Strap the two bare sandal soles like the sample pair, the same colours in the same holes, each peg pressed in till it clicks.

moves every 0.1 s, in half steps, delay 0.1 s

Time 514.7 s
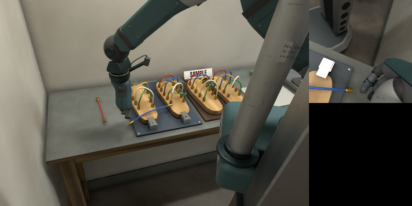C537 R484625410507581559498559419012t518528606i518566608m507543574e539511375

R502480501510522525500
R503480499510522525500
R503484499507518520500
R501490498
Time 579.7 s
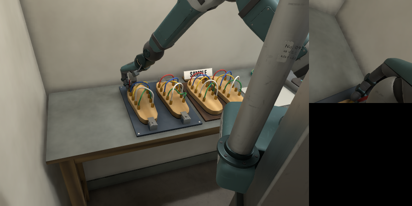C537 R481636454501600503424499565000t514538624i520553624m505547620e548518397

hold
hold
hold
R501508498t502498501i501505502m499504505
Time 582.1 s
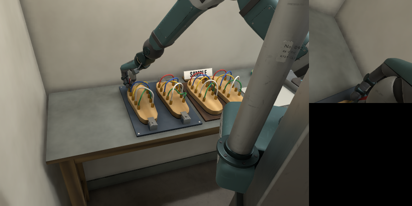C537 R481634455502600502424500565000t515539624i521554625m504549625e548517396

hold
hold
hold
hold
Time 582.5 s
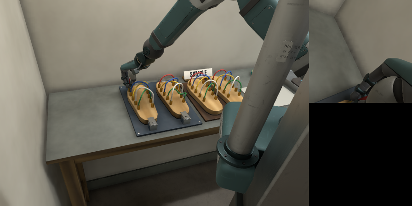C537 R481634455502600502424500565000t515539624i521554625m504549625e548517396

hold
hold
hold
R497500501t500503499m500501500
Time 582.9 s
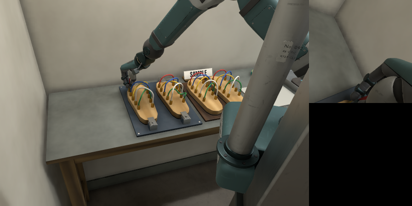C537 R481634455502600502424500565000t515539624i521554625m504549625e548517396

R494498500t500498500i500504500m500506501
R488488493500498500500t500492500i500509500m500514501
R483476483500496500500t501490500i500511501m500515501
R481454478500494500500t501491500m500511500
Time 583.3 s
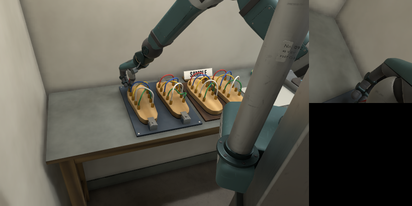C537 R479633454502600502424500564008t515535625i521559625m504557625e548517396

R482436480503494499500t500495500i500504500
R491430490509488499500
R500438500517482500500
R510460508525478501500
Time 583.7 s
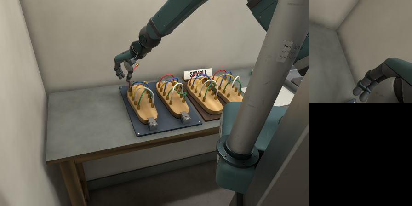C537 R476620451502600507419497559022t515528625i521565625m504565625e550510391

R512480513528478500500
R513492516530478499500
R513494516530478499500
R516494515530480499500
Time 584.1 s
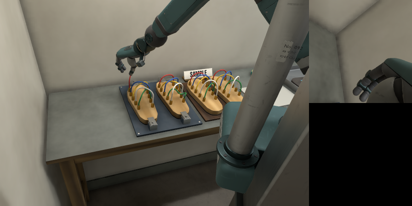C537 R478616454499596527411487543022t515528625i521565625m504565625e553506389

R516494515533482498500
R515494517533482498500
R515494517534482496500
R515494517534484496500
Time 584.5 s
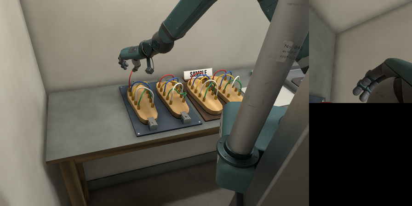C537 R481614458496587548406480527022t515528625i521565625m504565625e555505389

R515496517534484496500
R516496515534486494500
R516496515534486494500
R515496517534488494500
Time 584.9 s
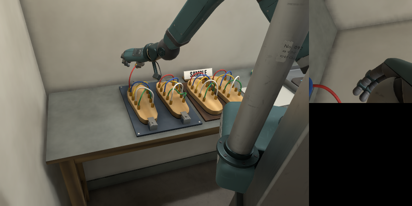C537 R484612462492573568403480511022t515528625i521565625m504565625e555506391

R514498518535490492500
R514498518535490492500
R513496516533492493500
R510498508521496495500
